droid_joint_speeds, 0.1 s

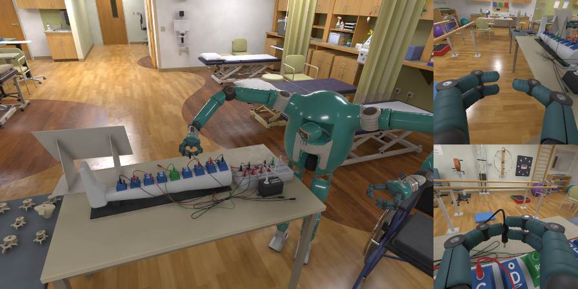R joints 89 84 -119 66 -122 -47 -47, 639 -487 257, 86 49 -15, 50 -86 12, 2, tips 0 -11 129, 12 7 130, -12 8 130. L joints 77 100 -92 109 -141 -23 -42, 524 309 253, 69 -67 -28, -70 -72 -1, 19, tips 0 19 130, 12 -17 130, -12 -17 130. Torso joints 475. Base. Camera 1488 156 912, -76 -44 -49, -51 86 2

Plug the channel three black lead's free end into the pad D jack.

[-0.74, -0.46, 0.24, -0.79, 0.50, -0.74, -0.03, 1.00, 0.000, 0.000, 0.000, 0.000, 0.000, 0.000, 0.000, 0.000, 0.000, 0.00, 0.01, 0.00, 0.02, 0.01, 0.00, -0.01, 0.85, 0.000, 0.000, 0.000, 0.000, 0.000, 0.000, 0.000, 0.000, 0.000, 0.000, 0.000, 0.000, 0.00]
